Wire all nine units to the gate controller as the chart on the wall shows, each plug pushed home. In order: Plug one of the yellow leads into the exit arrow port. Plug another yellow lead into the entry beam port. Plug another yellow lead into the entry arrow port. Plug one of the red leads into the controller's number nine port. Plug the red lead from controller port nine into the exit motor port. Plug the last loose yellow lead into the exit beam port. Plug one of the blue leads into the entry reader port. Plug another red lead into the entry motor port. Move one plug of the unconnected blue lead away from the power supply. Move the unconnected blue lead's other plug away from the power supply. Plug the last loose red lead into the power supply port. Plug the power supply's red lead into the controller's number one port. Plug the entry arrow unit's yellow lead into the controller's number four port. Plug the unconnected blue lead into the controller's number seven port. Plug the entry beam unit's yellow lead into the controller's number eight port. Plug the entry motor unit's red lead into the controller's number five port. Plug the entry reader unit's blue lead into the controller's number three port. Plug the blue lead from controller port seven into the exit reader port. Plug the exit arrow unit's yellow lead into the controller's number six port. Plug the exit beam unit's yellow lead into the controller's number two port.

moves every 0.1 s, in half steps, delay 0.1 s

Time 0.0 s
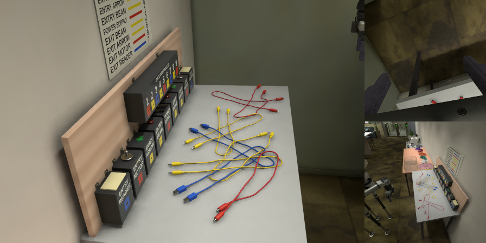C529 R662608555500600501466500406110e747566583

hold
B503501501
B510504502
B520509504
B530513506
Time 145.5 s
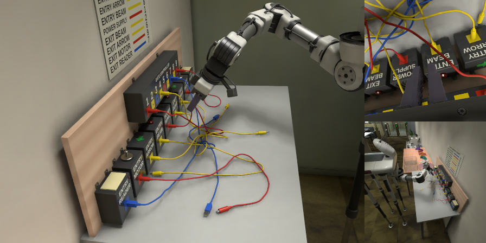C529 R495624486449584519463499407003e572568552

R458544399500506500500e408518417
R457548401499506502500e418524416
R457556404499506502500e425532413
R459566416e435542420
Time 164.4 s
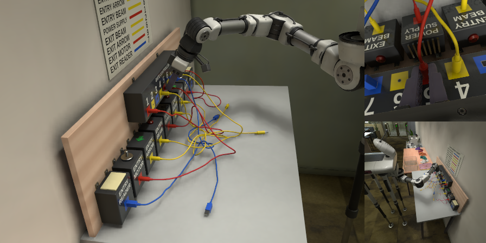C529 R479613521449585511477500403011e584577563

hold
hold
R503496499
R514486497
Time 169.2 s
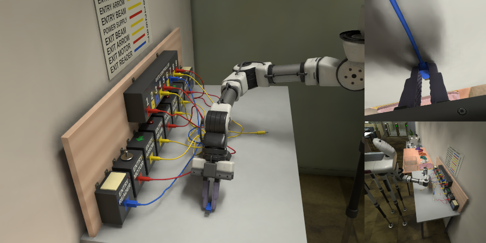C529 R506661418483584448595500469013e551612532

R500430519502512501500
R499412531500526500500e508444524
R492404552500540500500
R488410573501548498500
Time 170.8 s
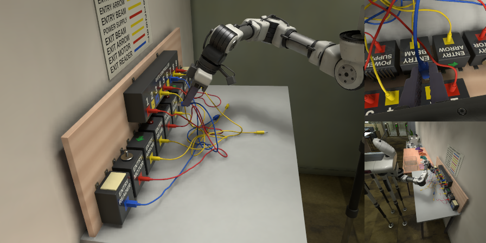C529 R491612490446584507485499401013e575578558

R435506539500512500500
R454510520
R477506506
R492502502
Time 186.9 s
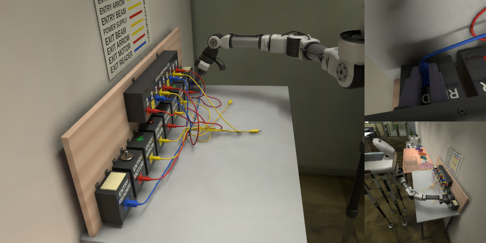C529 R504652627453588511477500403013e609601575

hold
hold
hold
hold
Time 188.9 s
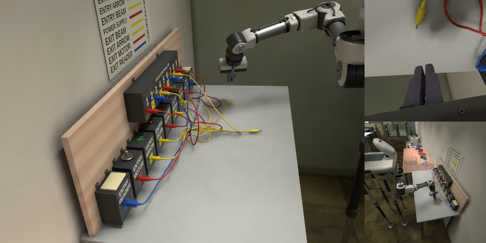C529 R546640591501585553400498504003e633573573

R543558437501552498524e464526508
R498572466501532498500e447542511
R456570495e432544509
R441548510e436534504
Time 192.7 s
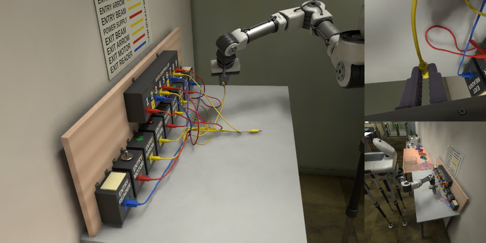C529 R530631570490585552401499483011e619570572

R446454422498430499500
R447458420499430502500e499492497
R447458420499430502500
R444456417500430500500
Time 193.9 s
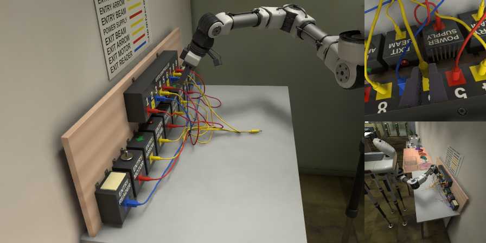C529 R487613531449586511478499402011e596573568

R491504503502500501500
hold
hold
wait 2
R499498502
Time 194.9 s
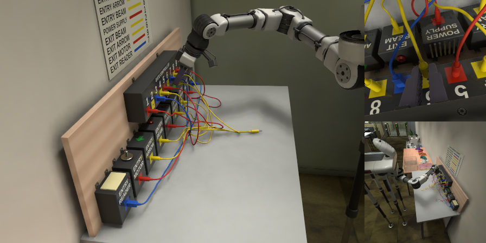C529 R485613532449585511478500402011e594573567

R489500502
R489500502
R489500502
R486500503
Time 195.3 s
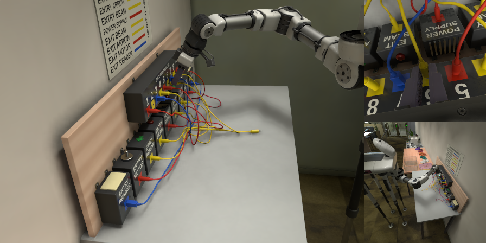C529 R483613532450586511478500402011e593574567

R482502505
R482502505500500504500
R482502505
R478504508501500506500
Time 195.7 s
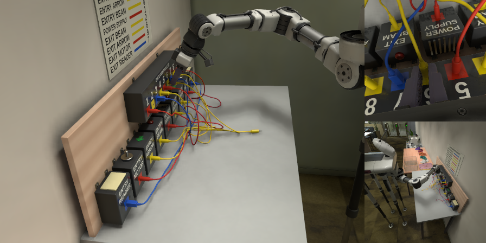C529 R482613532450586510478499402011e591574566

R476504508
R472504510502500508500e497498498
R469504511e497498498
R475504510502502508500e494504498
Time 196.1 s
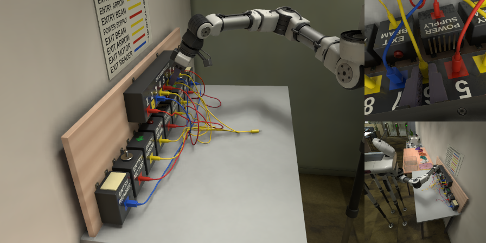C529 R481613532449586510479499402011e591574566

Re496506500
R475504510
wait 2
R490502505501500503500
R502500501500500500517
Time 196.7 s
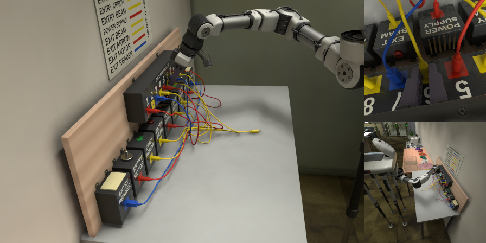C529 R481613532449585511478499402011e591574566

R504500498
R504500498500500500500
R503500499
hold
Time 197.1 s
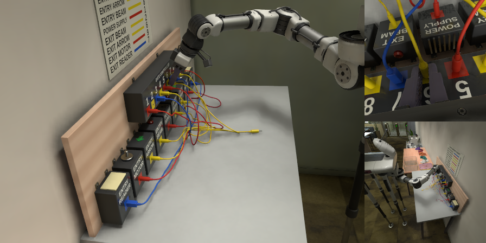C529 R481613532449586510479499402025e591574566

hold
R503498499
R514486497
R529474492500498500500
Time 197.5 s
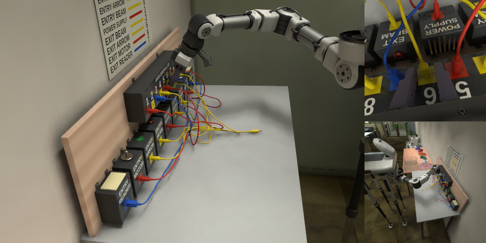C529 R482613532449586510479499402028e592574566

R551470488500484500500e545490515
R568474480500466500500e561502523
R572484477500450500500e567524529
R566496476498438499500e560546529
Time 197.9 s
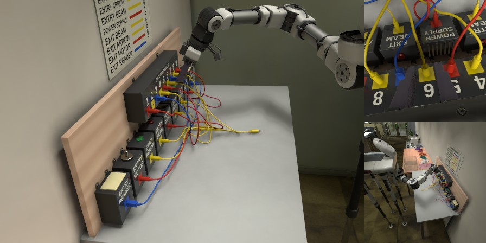C529 R493607529448585503494500400028e604574571

R560506477498432499500e549556524
R556510476500430500500e537562519
R552514479500432500500e526562515
R549518479498432499500e515560510
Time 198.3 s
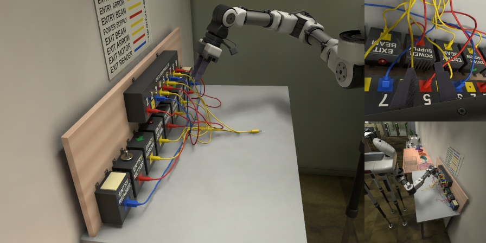C529 R506608525452585479541501409028e612586575

R547520483498432499500e510552507
R546522484500432500500
R545524486500432500500
R542526487500430500500
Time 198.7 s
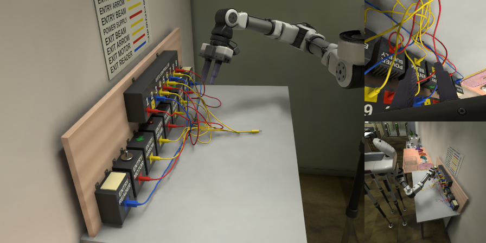C529 R516612521467585459579501439028e613597576

R541526488500432500500e483534496
R541528488500432500500e482526495
R540528490500432500500e475522494
R539530492500432500500e468522491
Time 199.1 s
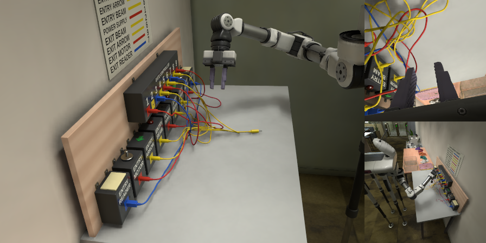C529 R524618519490585449599501483028e609604575

R538530493500432500500e477502495
R538530496500432500500e487468499
R538528496500432500500e490440501
R537530498500432500500e485444497
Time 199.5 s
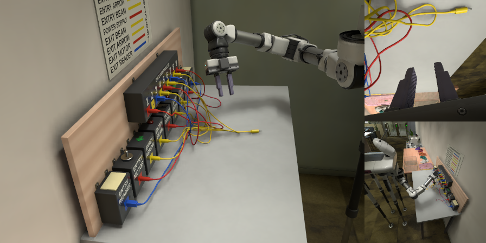C529 R531624518512586450597502526028e605603574

R537532498498432499500e478446493
R538532501499434497500e479440491
R538534501500434500500e482430488
R538532501500432500500e479428484
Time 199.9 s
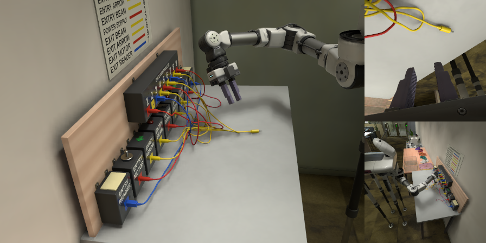C529 R540631517537585464569501573028e601587572

R537538502500432500500e476444482
R534540503500432500500e476462485
R534546503500434500500e474488488
R532550502500434500500e474480485
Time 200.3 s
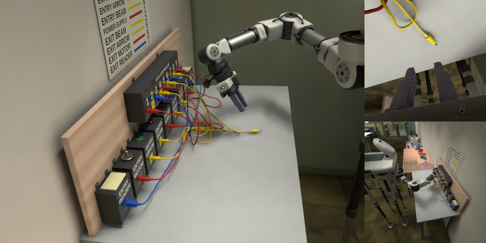C529 R547640517550586486526501597028e596579569

R527556503500438500500e473492487
R521558504500444500500e475508491
R514554500500464500500
R507542500500484500500
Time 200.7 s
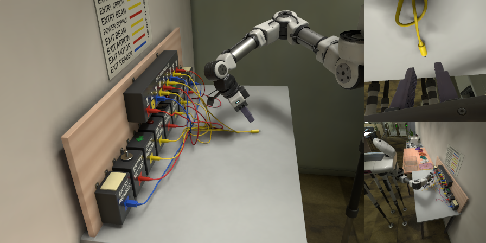C529 R553652518551585508484500599028e591580567

R503524499
hold
hold
hold
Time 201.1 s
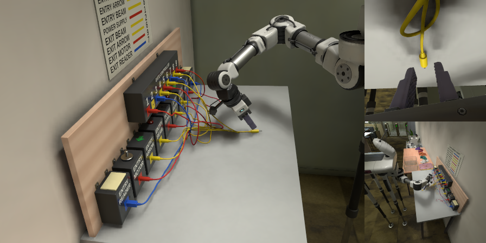C529 R553656518551585510481500598028e590582567

R506514502501504503500
R513528501500504504500
R515532503
R511526502499502502500
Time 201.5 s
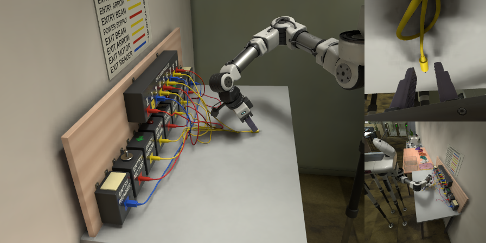C529 R555660518550586509482500598028e592584569

R506516502
hold
hold
R500500500500500500472
hold
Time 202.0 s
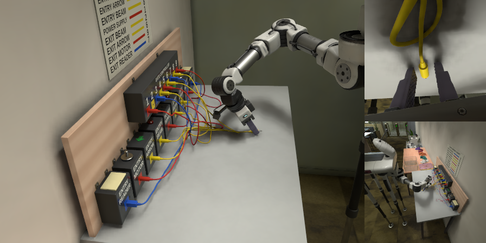C529 R556662518549587508483500599028e593585569

hold
hold
hold
hold
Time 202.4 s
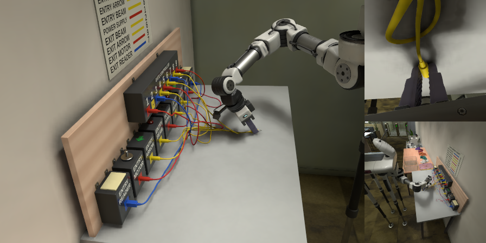C529 R556663518549587508483500599011e593585569

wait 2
R496480500
R492458497500504500500
R487438494500522500500
R482428488500544500500e517462499
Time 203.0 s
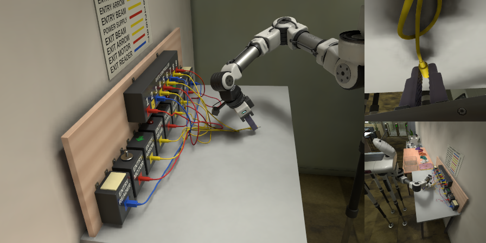C529 R555655517550587505489500599011e594582569

R474428481500560500500e519464500
R470434476500566500500e517470499
R465446473498568499500e514478500
R462454471498568499500e513478499
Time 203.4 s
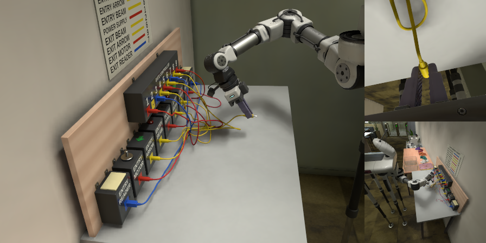C529 R549641513547587482534501594011e598576569

R458462468500566500500e513480499
R457468467500566500500e513480499
R455474466500568500500e516500505
R454476468500568500500e517516511
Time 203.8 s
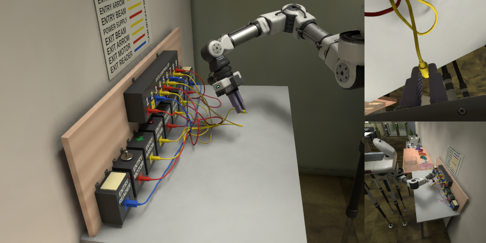C529 R540634506533586462574501567011e600572569

R456478469500568500500e519504507
R456478472500568500500e520500506
R456478472500568500500e520502506
R455478473499568502500e521490501
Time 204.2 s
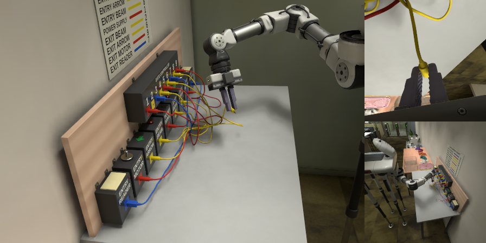C529 R531629500512586450597501524011e604574571

R454478475499566502500e517484499
R456478476500568500500e511484498
R456478476500568500500e508484498
R455478478500568500500e504476493
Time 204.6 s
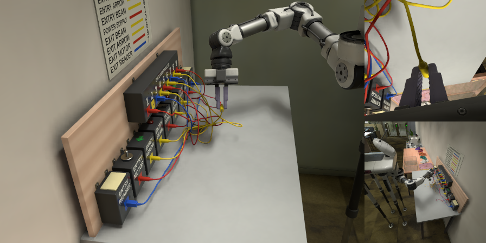C529 R522625495490586449598501482011e606571570

R454478480500568500500e495480492
R454478480500568500500e487486491
R455476481500568500500e476490489
R455476481500568500500e465494487
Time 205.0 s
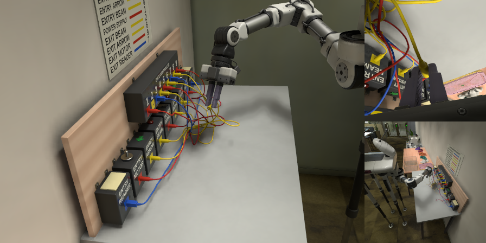C529 R512620490465585462575501433011e604567568

R453476481500568500500e451496483
R450478482500568500500e441502481
R446478484500570500500e426510474
R442480486499570502500e416514465
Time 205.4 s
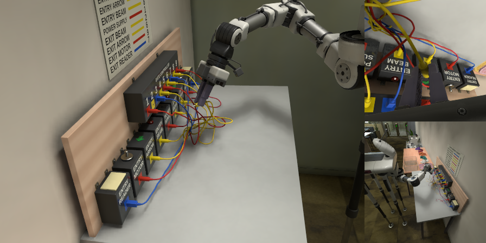C529 R501615487451585482535500406012e591567564

R435482489499570502500e411512454
R429486492500566500500e410504444
R423494498500558500500
R421502504500546500500
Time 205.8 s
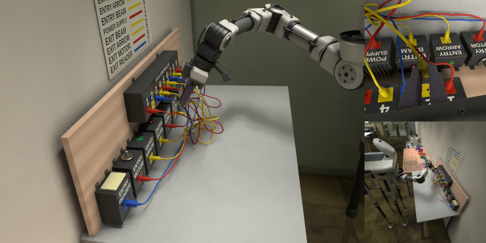C529 R487612485448585505489499401012e573568553

R434506507500526500500
R452508507
R475506505
R492502502
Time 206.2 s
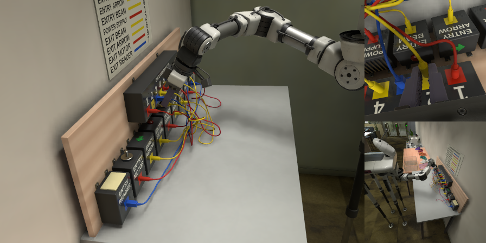C529 R476613486449586511478499403012e566569547

hold
hold
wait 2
R496500502
R492500502
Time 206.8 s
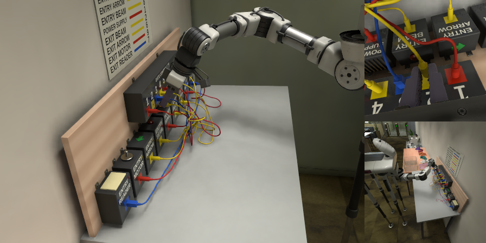C529 R476613486449586510478499402012e566569547

R489500502
R489498502e499494494
R491498503
R491500503502502501500
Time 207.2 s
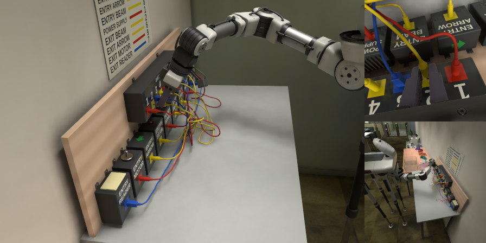C529 R474613487449586510478499402012e566569546

R489502502
R489500502
R485500505
R482500505
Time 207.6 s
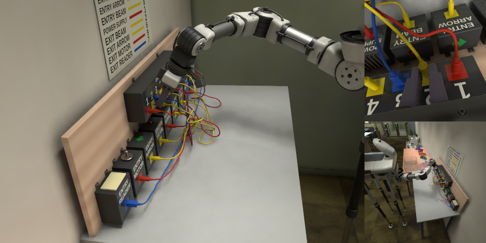C529 R473613487450586511477499403012e565569545

R481502507500500504500
R481502507
R477502509500500507500
R474504511
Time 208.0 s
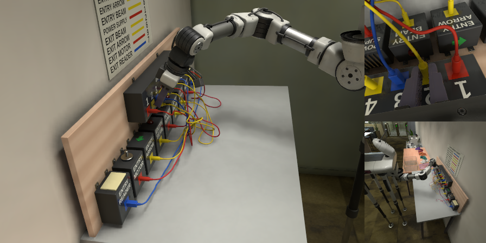C529 R472613487450586510478499403012e564570545

R471504512502502508500
R467504514
hold
hold
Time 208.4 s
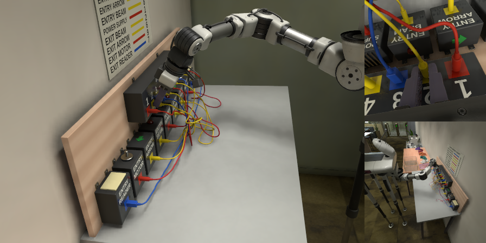C529 R471613488449585511478499403012e564570545

R490502505501500503500
R503500499500500500516
R504498498
hold
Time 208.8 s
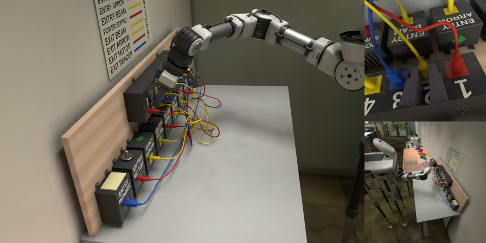C529 R471613488449586511478499403011e564570545

hold
hold
R502500501
R503500499e503492499
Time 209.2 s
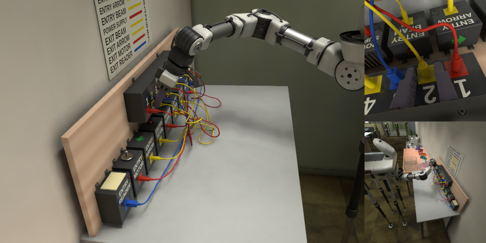C529 R471613487449586511478499403027e564570545

R511490498
R523478494
R545468489
R565464485e519502519
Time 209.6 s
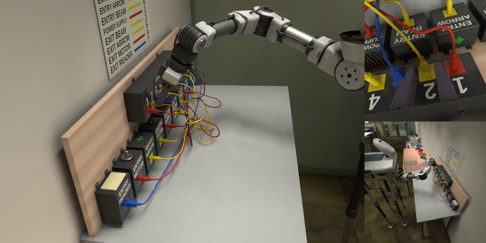C529 R476609486449585511478499403027e567567546

R583464482
R592470479
R590476479
R580482483499500497500
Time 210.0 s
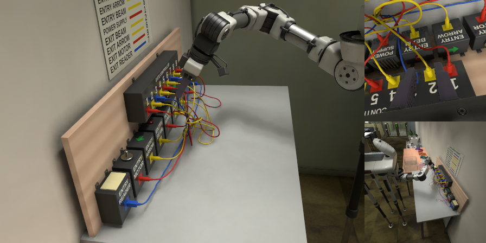C529 R494603482449585511478499403027e572566551

R558488487e521482509
R539492492e514486504
R520496494
hold
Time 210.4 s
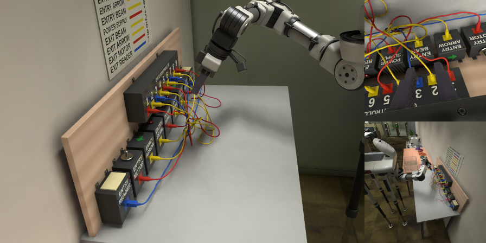C529 R503601480450586511478499402027e575564553

hold
hold
hold
hold
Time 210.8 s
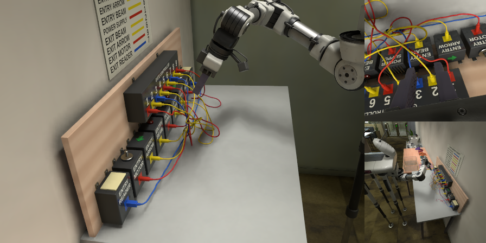C529 R504601480450586510478499403027e575564552

hold
hold
hold
hold
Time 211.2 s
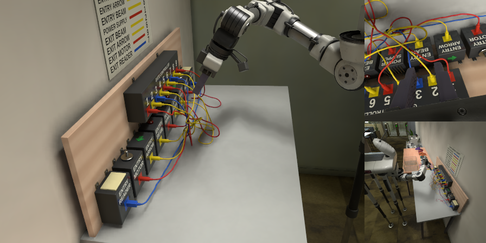C529 R503601480450586510478499403027e575564552

done
